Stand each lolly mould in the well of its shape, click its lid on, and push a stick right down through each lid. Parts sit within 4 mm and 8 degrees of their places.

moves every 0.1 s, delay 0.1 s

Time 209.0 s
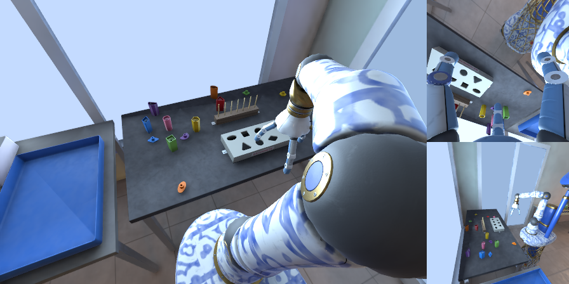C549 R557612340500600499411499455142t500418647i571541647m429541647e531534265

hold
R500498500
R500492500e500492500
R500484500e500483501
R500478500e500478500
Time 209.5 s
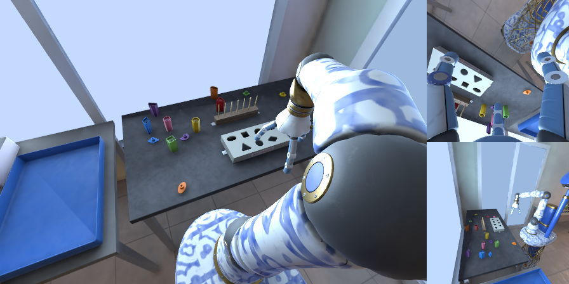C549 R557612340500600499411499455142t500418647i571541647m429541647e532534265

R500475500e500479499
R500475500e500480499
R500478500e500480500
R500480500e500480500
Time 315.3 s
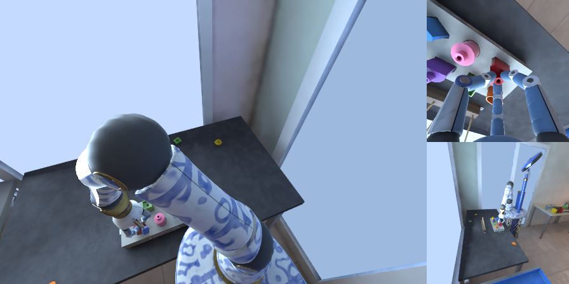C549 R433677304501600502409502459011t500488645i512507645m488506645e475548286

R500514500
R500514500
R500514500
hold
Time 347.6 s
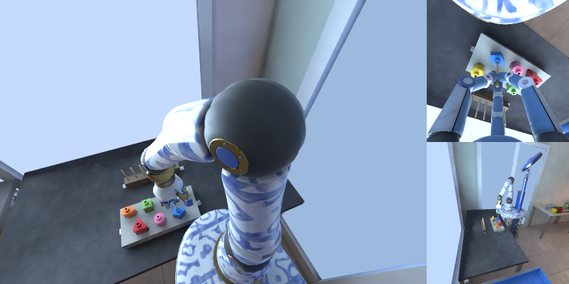C549 R467657317501600500407501464000t500491646i507503646m493504646e511534283

R500530500
R500527500m509493495
R501520500
R501514500
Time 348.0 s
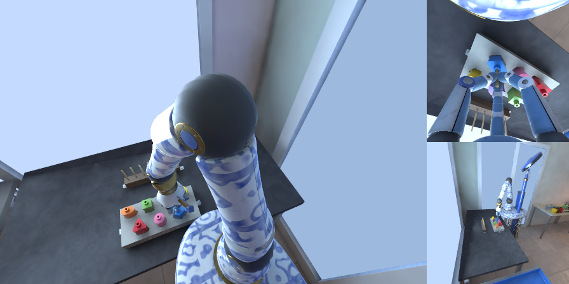C549 R468669317501600500407501464001t500491646i507503646m493504646e501537292

R500508500
hold
hold
R500502500t500506497i494496497m507495496
R500500500t500502499i498499499m503498499
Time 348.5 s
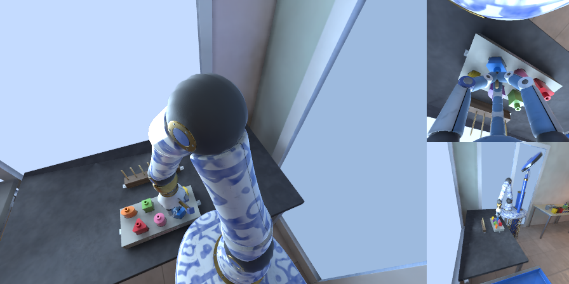C549 R467671317501600500407501464000t500491646i506503645m493504646e500538293

Rt500499500i501500500m499500500
Rt500499500i501501500m499501500
Rt500498500i501501500m498501500
R500498500t500498500i502501500
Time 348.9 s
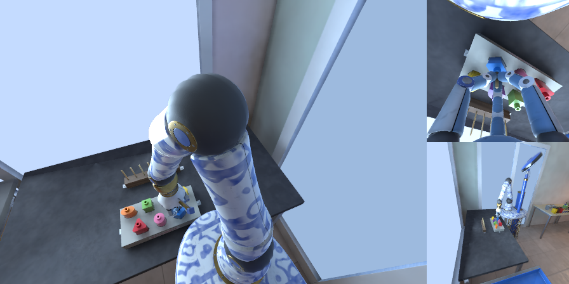C549 R468671317501600500407501464005t500488646i508504646m491505647e500538292

R500488500t500494500i505503500m494503500
R499478503t500494500i507504500m493504500
R495473515t500495500i506504501
R489475529i504503501
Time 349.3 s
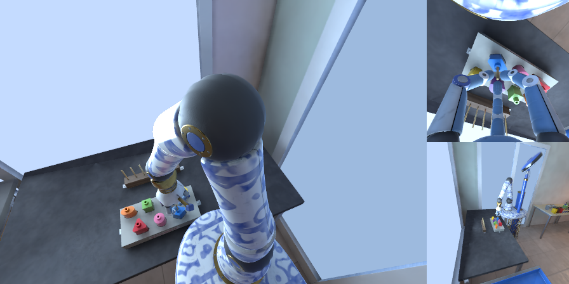C549 R466662320501600500407501464018t500482646i514507646m485508647e505536289

R484485543
R481495551e477510524
R479501555i501501500
R479504554
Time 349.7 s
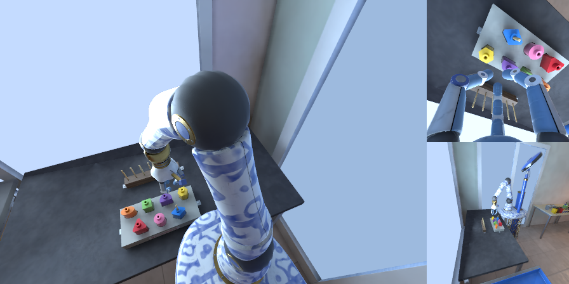C549 R459659340501600499407501464021t500481646i516509647m484509647e498540298

R480507555
R480508554
R480509551
R483509544
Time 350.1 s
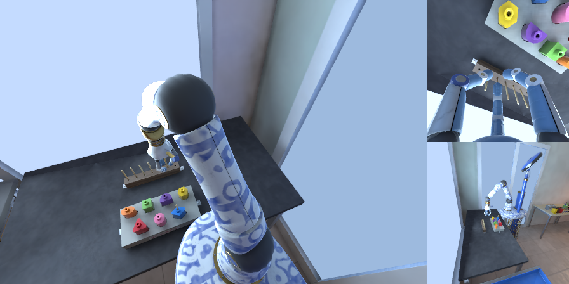C549 R450662364502600499407501464022t500481646i516510647m484509647e489550313

R487508533
R491507522
R496504511
hold
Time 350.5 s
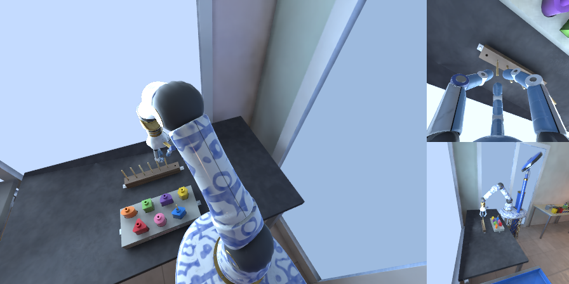C549 R447664374502600499407501464022t500481646i516510647m484509647e485556320

R500500500
hold
R499502500
R499510500
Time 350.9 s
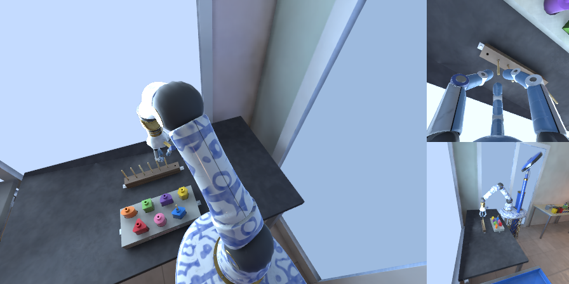C549 R447665375501600500407501464022t500481646i516510647m484509647e485556320

R498519500
R499521501
R500518500500500501500
R501510499
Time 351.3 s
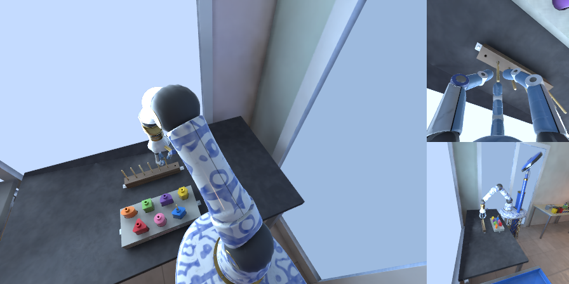C549 R446672375501600500407501464022t500481646i516510647m484509647e483559323

R500503500
hold
R500499500
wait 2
Rt500505500i496497500m505498500
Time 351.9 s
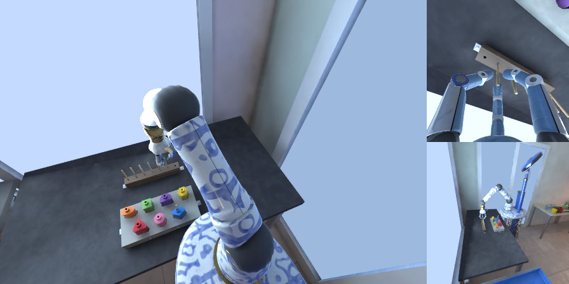C549 R446674375500600500407500464022t500481646i516510647m484509647e483560324

hold
Rt500505500i496497500m505497500
Rt500505500i495498500m505497500
Rt500505500i495498500m505497500
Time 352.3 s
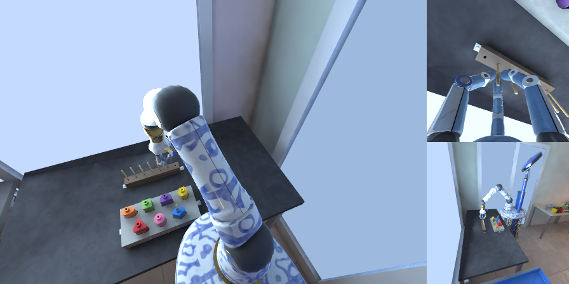C549 R446674375500600500407500464010t500487647i512507647m489506647e483560324

Rt500505500i495498500m505497500
Rt500505500i495497500m505497499
Rt500501500i498499499m503499499
Rt500503498i494496496m506496496
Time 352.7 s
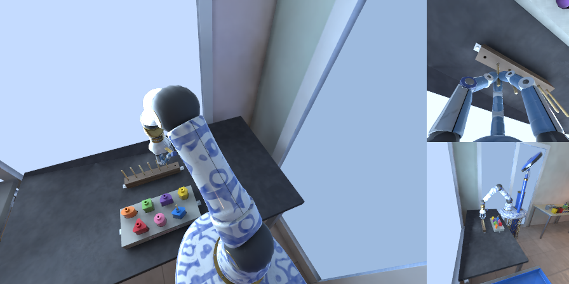C549 R446674375500600500407500464003t500491647i509505648m492505648e483560324

Rt500507495i490494493m510494493
Rt500509495i489493493m512493493
Ri489494493m511495493
R500493500t500508496
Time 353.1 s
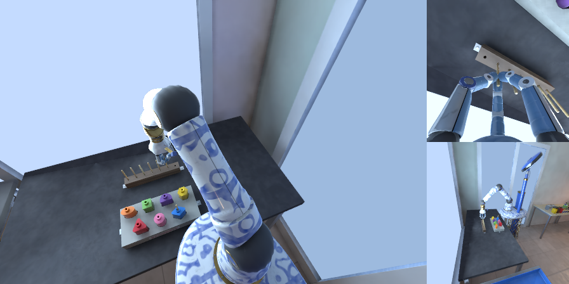C549 R446674375500600500407500464001t500492646i508504646m493503647e483560324

R500481500
R500470500
R500462500
R501460491
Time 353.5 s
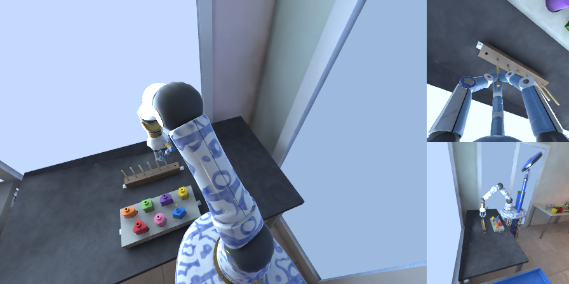C549 R446662375500600500407500464001t500492646i508505646m494503646e486555320

R502462474
R503469457
R505477447
R505483442
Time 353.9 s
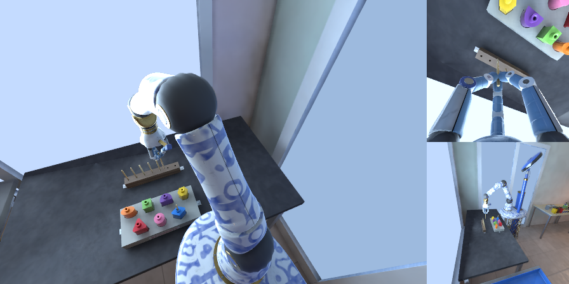C549 R447649362500600500407500464001t500492646i508505646m494503646e491547310

R505487439
R505491438499501499500
R505495438
R505498441
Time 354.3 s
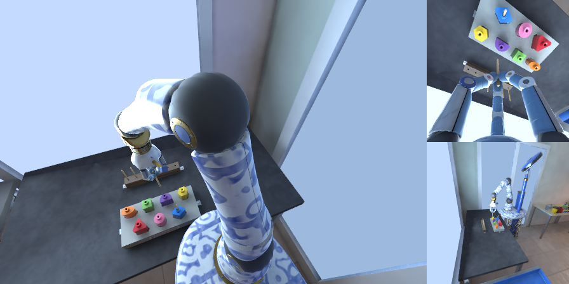C549 R449644332500600501406500465001t500492646i508505646m494503646e503536290

R505502443
R504506453
R503509467
R501508482
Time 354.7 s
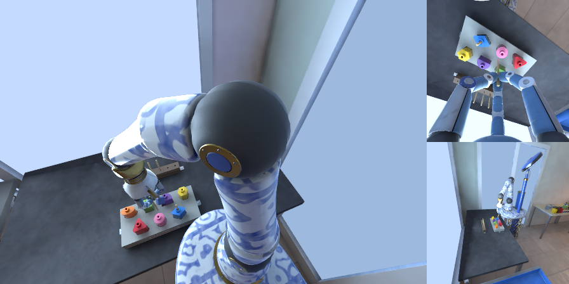C549 R450645313500600501406500465001t500492646i508505646m494503646e508534283

R500504493i490493493m510495494
hold
hold
hold
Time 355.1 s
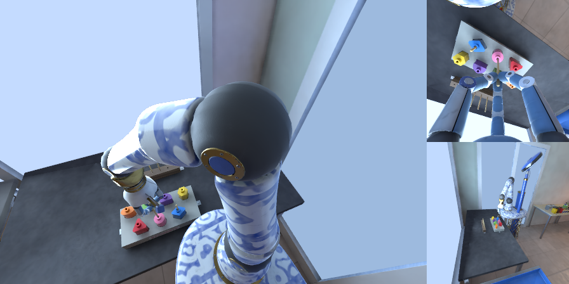C549 R450647310500600500406500465001t500492646i508504646m494503646e508534282

R499504502
R499507503
R499510502
R500511500
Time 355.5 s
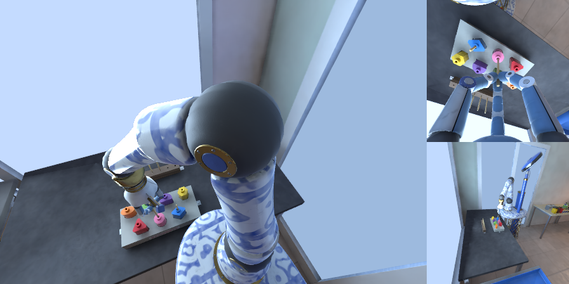C549 R450650311501600500406500465001t500492646i508504646m494503646e506535284

R500507500
hold
hold
R500510500
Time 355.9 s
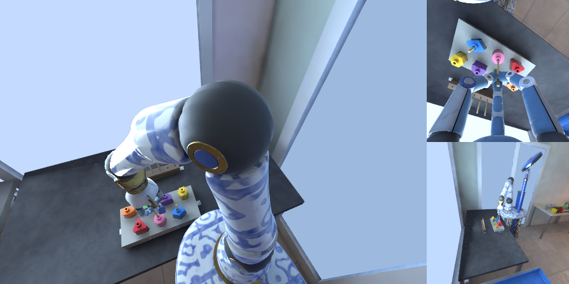C549 R450652311501600500406500465001t500492646i508504646m494503646e505535285

R500521500
R500528500
R500532499
R500530499t500508495i490494494m509495495e478509509
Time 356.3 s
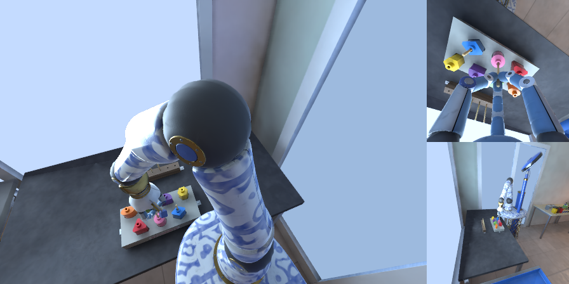C549 R450662311501600500406501465000t500492646i508504646m494503646e497538289

R500527500e480509507
R501521500e484507507
R501514500
R501508500
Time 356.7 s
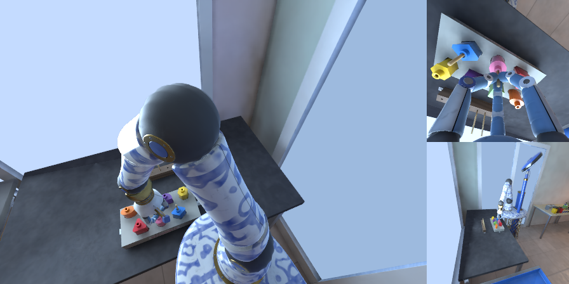C549 R450671311501600500406501465000t500492645i508505646m493503646e491540292

R500504500
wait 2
R500502500t500505498i492495496m507497496
R500501500t500502499i497498499m503499499
R500501500t500499500i501500500m499500500
Rt500499500i501501500m499501500
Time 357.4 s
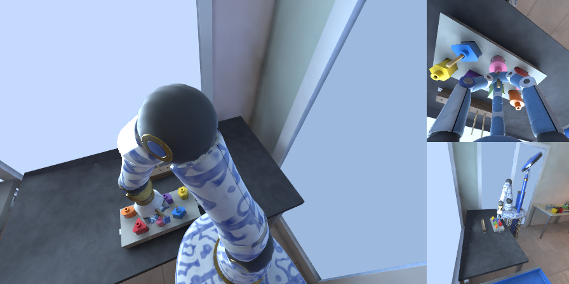C549 R450671311501600500406500465002t500491645i509505646m493503647e491540292

Rt500498500i501501500m499501500
R500498500t500498500i502501500m498501500
R500487500t500494500i505503500m494504500
R498477503500501501500t500493501i506503500m492505500
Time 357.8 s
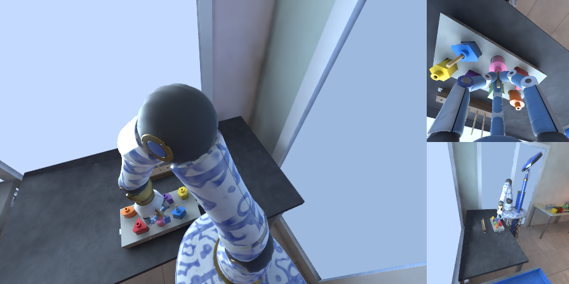C549 R450668310501600500406500465008t500488645i512507646m490505646e493539291

R486479515500507500500t500494501
R471486528499514500500t500496501
R461493538499522500500
R458497542500528500500
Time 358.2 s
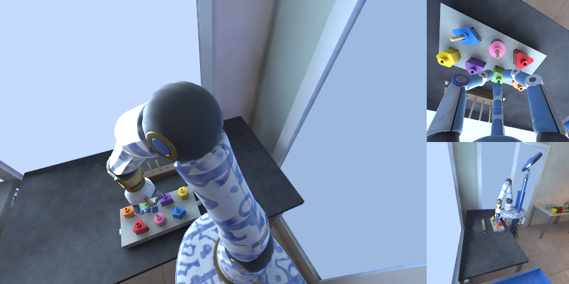C549 R439662321500600499401500485021t500481647i516509646m484509647e490541294

R457499543501532500500
R457501542501534500500
R456503543500534500500
R457504543500531500500
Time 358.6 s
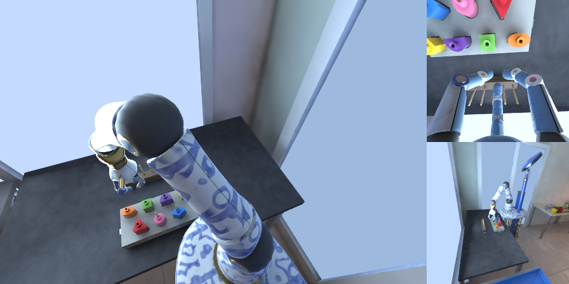C549 R423661338501600499404501528022t500481647i516509646m483509647e478549300

R459505540501526501500
R463506536501521501500
R472506527501513501500
R482505519501506501500
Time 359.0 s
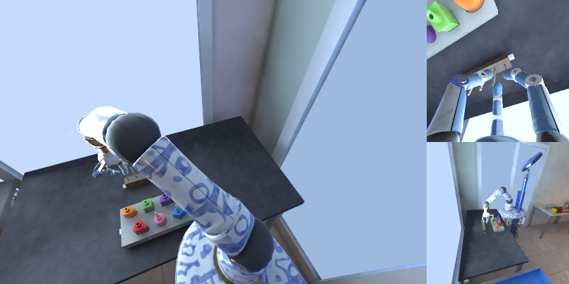C549 R405664356502600499421502561022t500481647i516509646m483509647e463568310

R491503509
R497501503
hold
hold
R500510500
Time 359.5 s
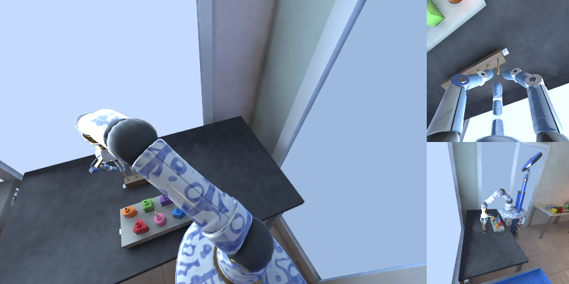C549 R402664358501600500422501563022t500481647i516509646m483509647e461571312

R500520500
R501522500501500500500
R501517500
R501510500
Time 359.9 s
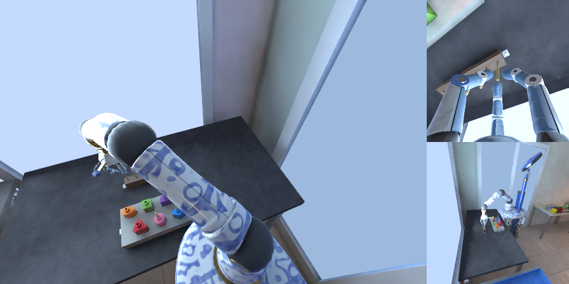C549 R402672358501600500422501563022t500481647i516509646m483509647e459575312

hold
R500500500
hold
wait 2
Rt500505500i496498500m505498500
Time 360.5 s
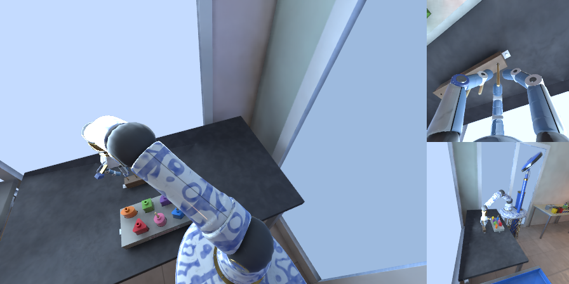C549 R402674358501600501422500563022t500481647i516509646m483509647e459575313

hold
Rt500505500i496498500m505498500
Rt500505500i496498500m505497500
Rt500505500i496498500m504497500
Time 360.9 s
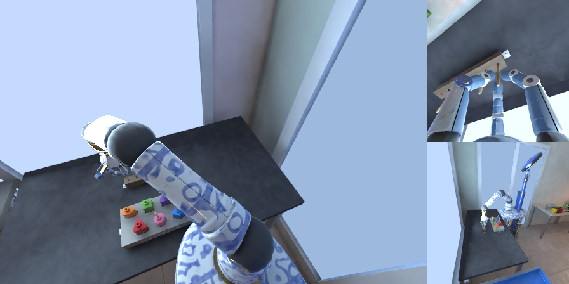C549 R402674358501600501422500563010t500487647i512507647m489507647e459575313

Rt500505500i496498500m505497500
Rt500505500i496497500m505497500
Rt500505500i495497500m505497500
Rt500503498i496498497m504498497
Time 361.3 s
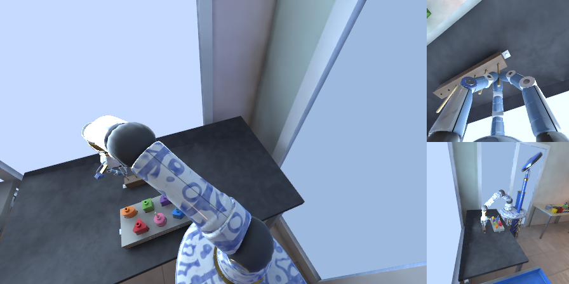C549 R402674359501600501422500563002t500492648i509505648m492504648e459575313

Rt500506496i492495494m508495494
Rt500508494i488493492m512493491
Ri489494493m511494493
R500493500
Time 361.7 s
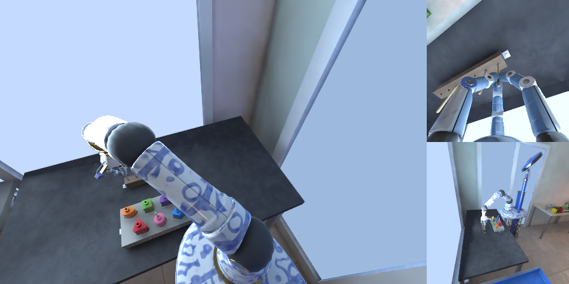C549 R402674358501600501422500563000t500493646i509505646m493503646e459575313

R500482500
R500471500
R500464500e506487493
R505464491e509480487
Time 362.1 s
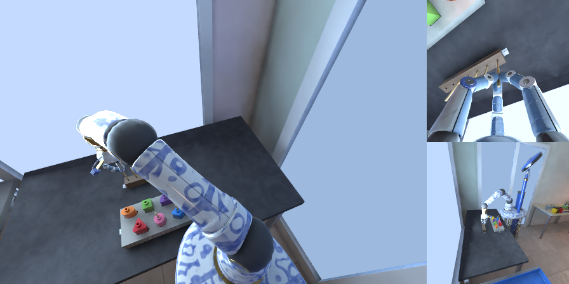C549 R402662359501600501422500563000t500493646i508505646m493503646e461570311

R514470475e515469480
R522476463e521463474
R526481455
R528483451
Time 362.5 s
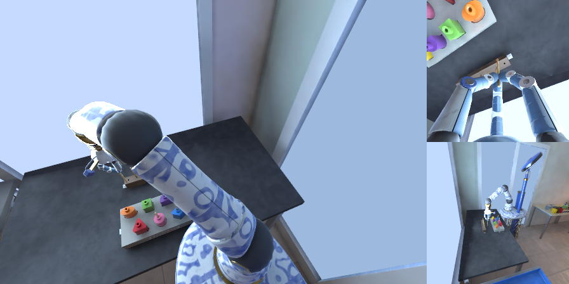C549 R409652347500600501422499563000t500493646i508505646m493503646e467559303

R528485450
R529487449
R529489448m511496494
R528492450
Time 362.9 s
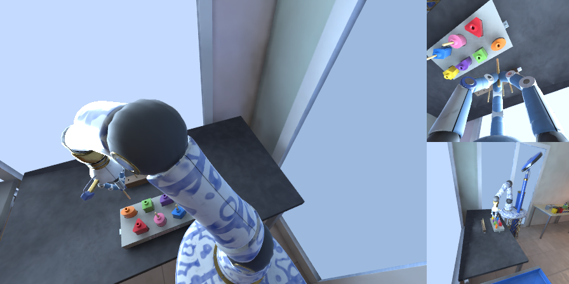C549 R423645322500600501422499563000t500493646i509505646m493503646e485542287

R526497454
R521503462
R514507474
R508507485
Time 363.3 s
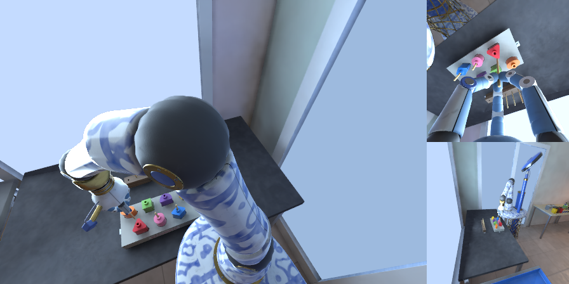C549 R432646305500600501422499563000t500493646i509505646m493504646e495537281

hold
R501501499
hold
hold
R501501501501500501500
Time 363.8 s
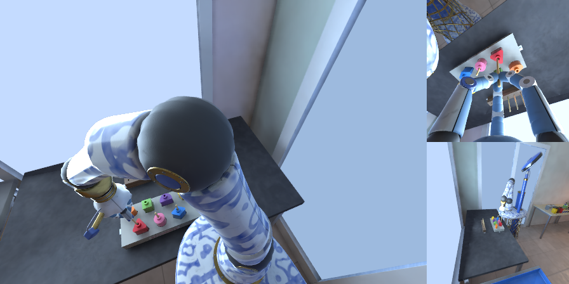C549 R433647304500600500422500563000t500493646i509505646m493504646e495537281

R501503501502500502500
R501505501502500502500
R500506500
R500508500
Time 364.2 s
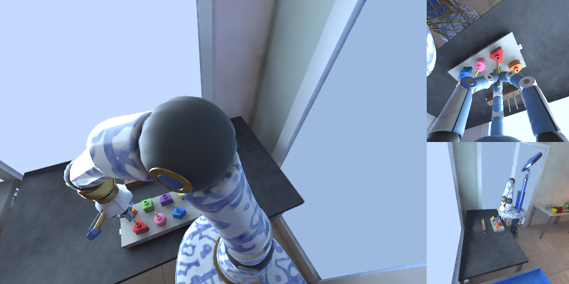C549 R433649304498600502422497563000t500493646i509505646m493504646e495537281

R500508500
R500505500
Rt500506497i488495493
hold
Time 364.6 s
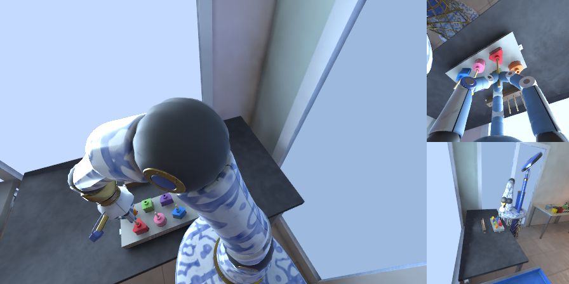C549 R433651304498600503422497563000t500493646i509505646m493504646e494538281

hold
R500511500
R500522500
R500529500
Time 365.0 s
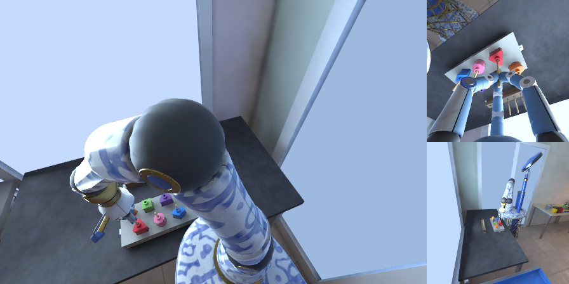C549 R433655304498600503422497563000t500493646i508505646m493504646e491539282

R501532500
R501531500
R501528500
R501521500
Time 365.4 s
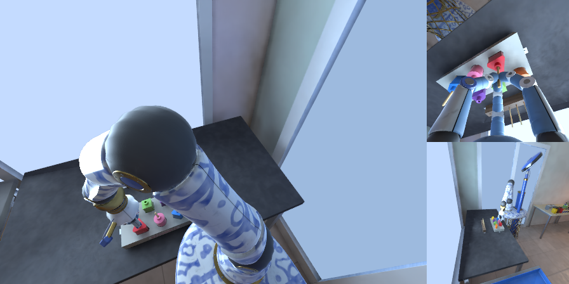C549 R433668304498600503422497563000t500493646i508505646m493504646e483543284

R500515500
R500509500
hold
Ri489494494m512497494
